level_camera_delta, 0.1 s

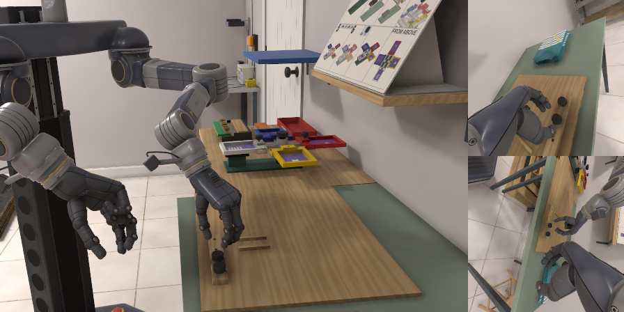R -203 358 651, 42 76 -49, 53 23 81, 34, tips 15 23 124, 24 71 125, 6 71 125, -10 40 66, -22 39 60. L -43 443 839, 0 100 1, -81 -1 58, 33, tips 15 -23 124, 24 -71 125, 7 -71 125, -10 -41 66, -21 -39 60. Base. Camera 517, -1 31 95, 100 2 0

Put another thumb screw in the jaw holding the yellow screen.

R500500500500500500501t500500500i499500500m500501500r500500500l500500500 L501500500500500500501t500499500i500501500r500500500l500500500 B500500500
